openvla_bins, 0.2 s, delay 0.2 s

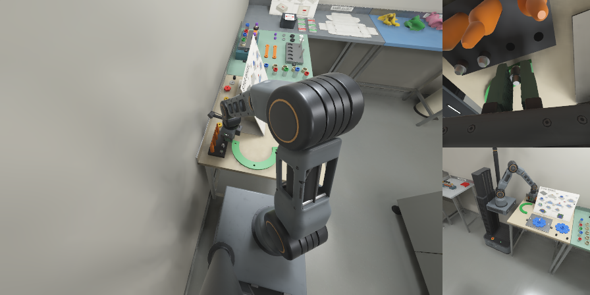R 40 -47 705, 1 50 86, 39 -80 46, 13. Base. Head 12 60. Camera 641, 0 -50 -87

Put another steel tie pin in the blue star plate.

165 128 118 127 144 160 0 128 128 128 128 128
